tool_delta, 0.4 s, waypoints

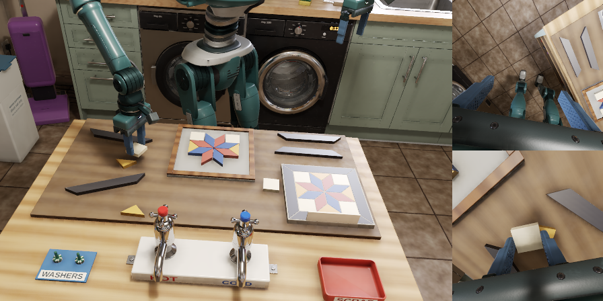R -224 682 882, 0 100 0, -43 0 -90, 44. L 423 436 1192, 0 100 0, -72 0 -69, 110. Base. Camera 1546, 3 61 79, 100 -5 0

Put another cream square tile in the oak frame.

R593460501500501472496 L500500500500500500500 B500500500
